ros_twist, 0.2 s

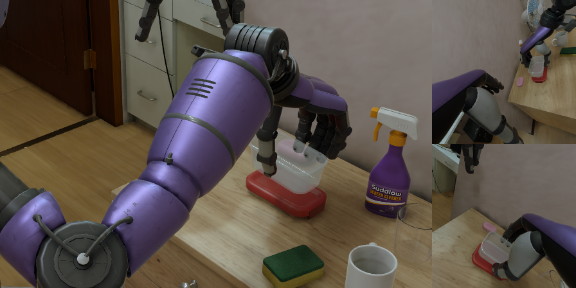R 755 -90 104, 0 8 -100, 70 71 6, 75, tips 26 28 217, 37 130 219, 7 129 219, -22 130 213, -48 127 191. L 538 163 253, 0 0 -100, -100 0 0, 168, tips 26 19 216, 37 -182 218, 7 -183 219, -22 -184 213, -49 -181 180. Camera 599 -1332 860, 1 86 -51, 100 1 3

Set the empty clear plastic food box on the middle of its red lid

right_twist: {linear: {x: -0.001, y: 0.000, z: 0.000}, angular: {x: 0.00, y: 0.00, z: 0.00}}
right_gripper: {position: 0.060}
right_thumb: {thumb_x: 0.000, thumb_y: 0.000, thumb_z: 0.000}
right_index: {index_x: 0.000, index_y: 0.000, index_z: 0.000}
right_middle: {middle_x: 0.000, middle_y: 0.000, middle_z: 0.000}
right_ring: {ring_x: 0.000, ring_y: 0.000, ring_z: 0.000}
right_little: {little_x: 0.000, little_y: 0.000, little_z: 0.000}
left_twist: {linear: {x: -0.001, y: 0.000, z: 0.000}, angular: {x: 0.00, y: 0.00, z: 0.00}}
left_gripper: {position: 0.168}
left_thumb: {thumb_x: 0.000, thumb_y: 0.000, thumb_z: 0.000}
left_index: {index_x: 0.000, index_y: 0.000, index_z: 0.000}
left_middle: {middle_x: 0.000, middle_y: 0.000, middle_z: 0.000}
left_ring: {ring_x: 0.000, ring_y: 0.000, ring_z: 0.000}
left_little: {little_x: 0.000, little_y: 0.000, little_z: 0.000}
